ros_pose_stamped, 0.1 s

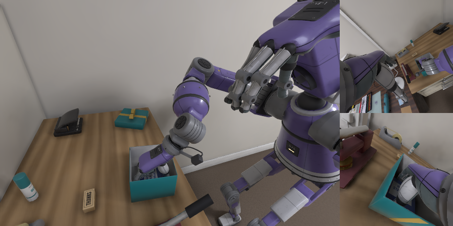R 641 -49 18, 0 0 -100, 99 -15 0, 57, tips 15 -2 124, 15 96 126, 6 44 74, -10 40 66. L 492 80 368, 0 0 -100, -100 0 0, 96, tips 15 12 123, 21 -106 124, 4 -106 125, -13 -107 122. Camera 730 244 465, -35 -78 -52, -93 36 8
right_pose: {position: {x: 0.6409, y: -0.0490, z: 0.0181}, orientation: {x: -0.760, y: -0.650, z: -0.001, w: 0.000}}
right_gripper: {position: 0.0572}
right_thumb: {thumb_x: 0.0149, thumb_y: -0.0023, thumb_z: 0.1245}
right_index: {index_x: 0.0153, index_y: 0.0960, index_z: 0.1256}
right_middle: {middle_x: 0.0063, middle_y: 0.0437, middle_z: 0.0743}
right_ring: {ring_x: -0.0100, ring_y: 0.0398, ring_z: 0.0656}
left_pose: {position: {x: 0.4921, y: 0.0802, z: 0.3680}, orientation: {x: 0.707, y: -0.707, z: 0.000, w: 0.000}}
left_gripper: {position: 0.0960}
left_thumb: {thumb_x: 0.0150, thumb_y: 0.0120, thumb_z: 0.1231}
left_index: {index_x: 0.0211, index_y: -0.1056, index_z: 0.1242}
left_middle: {middle_x: 0.0040, middle_y: -0.1062, middle_z: 0.1253}
left_ring: {ring_x: -0.0125, ring_y: -0.1069, ring_z: 0.1215}

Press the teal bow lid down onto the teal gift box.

right_pose: {position: {x: 0.6401, y: -0.0481, z: 0.0457}, orientation: {x: -0.760, y: -0.650, z: -0.002, w: 0.000}}
right_gripper: {position: 0.0569}
right_thumb: {thumb_x: 0.0150, thumb_y: -0.0015, thumb_z: 0.1245}
right_index: {index_x: 0.0154, index_y: 0.0960, index_z: 0.1256}
right_middle: {middle_x: 0.0063, middle_y: 0.0437, middle_z: 0.0737}
right_ring: {ring_x: -0.0100, ring_y: 0.0398, ring_z: 0.0655}
left_pose: {position: {x: 0.4921, y: 0.0804, z: 0.3681}, orientation: {x: 0.707, y: -0.707, z: 0.000, w: 0.000}}
